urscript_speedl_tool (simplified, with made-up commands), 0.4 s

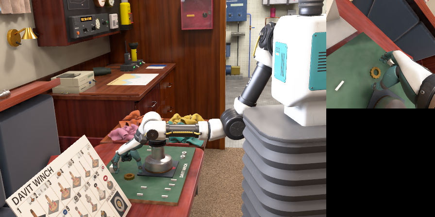R -166 626 1260, 0 100 0, -99 1 14, 80, tips 15 -1 125, 23 94 125, 7 94 125, -10 41 66, -21 39 60. Base. Camera 677, -1 28 96, 100 4 0

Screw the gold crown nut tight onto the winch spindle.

speedl(in_tool([-0.002, -0.003, 0.001, 0.00, 0.00, 0.00]), a=5)
rq_move(41)
set_thumb([0.000, 0.000, 0.000])
set_index([0.000, 0.000, 0.000])
set_middle([0.000, 0.000, 0.000])
set_ring([0.000, 0.000, 0.000])
set_little([0.000, 0.000, 0.000])
set_base([0.000, 0.000, 0.000])
